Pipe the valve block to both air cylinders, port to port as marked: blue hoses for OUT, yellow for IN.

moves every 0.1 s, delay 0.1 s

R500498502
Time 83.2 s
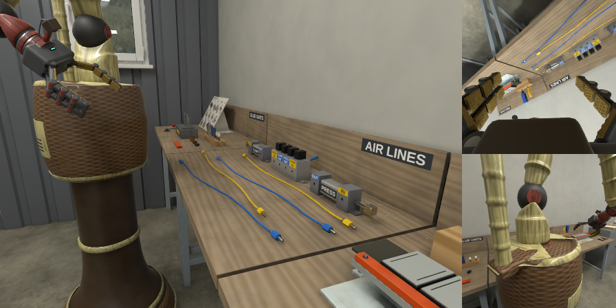C514 R421508420576565508519467592132e368369462

B499499500
B497495500
R500499501 B494489500
B491484500
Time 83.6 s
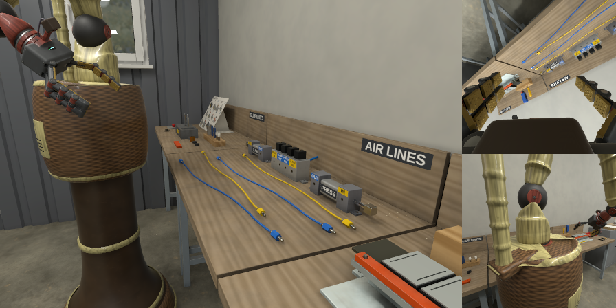C514 R421507418576565508519467592132e369369459

B488480500
B486475500
B484471500
B482468500
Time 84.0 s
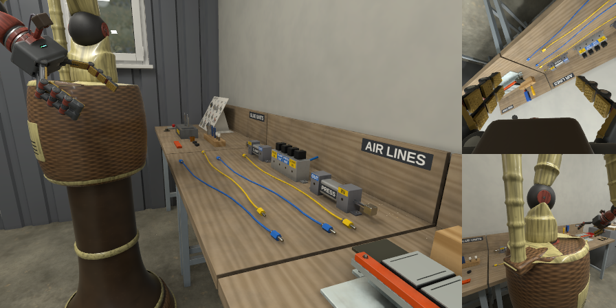C514 R423508406576565508519467592132e371369448

B481466500
B480464500
B479463500
B479463500
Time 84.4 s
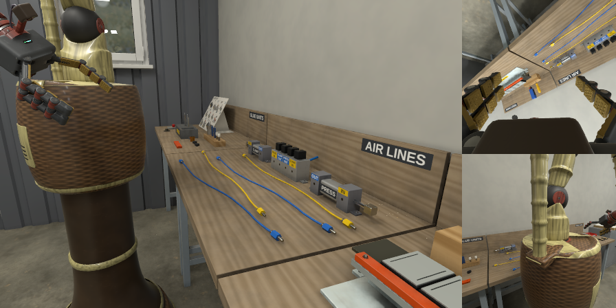C514 R427508389575565508519467592132e375369431

B479464500
B480465500
B481467500
B483470500
